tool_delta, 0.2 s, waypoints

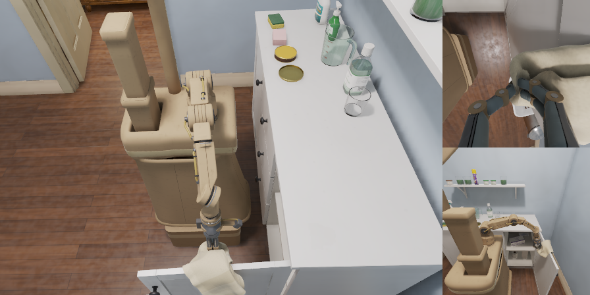R -63 938 350, 0 98 -20, 0 -20 -98, 1, tips 0 -7 120, 10 8 122, -10 10 123. Camera 1749, -3 79 61, 100 4 0

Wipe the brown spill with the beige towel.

R500500500500500500499t500520487i500483491m500480490
